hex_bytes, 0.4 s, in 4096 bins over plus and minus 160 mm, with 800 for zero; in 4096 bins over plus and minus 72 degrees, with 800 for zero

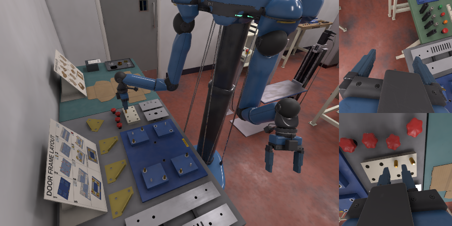R -286 778 991, 0 100 0, -41 1 91, 30. L 437 573 379, -1 81 -59, -100 0 1, 94. Base. Camera 861, 2 64 77, 100 -3 0

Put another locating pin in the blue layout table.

80780883C800800800AD2800800800800800800000800800800
